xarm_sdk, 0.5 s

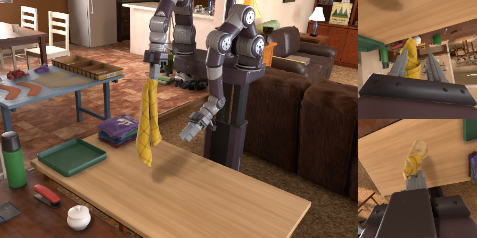R 521 -6 1283, 19 7 -98, -13 -99 -9, 3. L 419 97 1026, 77 -20 -60, 44 85 28, 44. Base. Camera 1546 858 1711, -75 -53 -40, -60 80 5
right.set_servo_cartesian([521.1, -5.5, 1283.3, -174.7, -10.6, -8.3])
right.set_gripper_position(31)
left.set_servo_cartesian([419.4, 97.3, 1025.7, 155.2, 48.3, 133.6])
left.set_gripper_position(397)
base.move(0.0, 0.0, 0.0)

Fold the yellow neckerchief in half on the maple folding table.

right.set_servo_cartesian([516.4, -5.6, 1268.0, -174.3, -5.5, -24.8])
left.set_servo_cartesian([402.9, 74.6, 1005.4, 162.9, 62.0, 141.9])
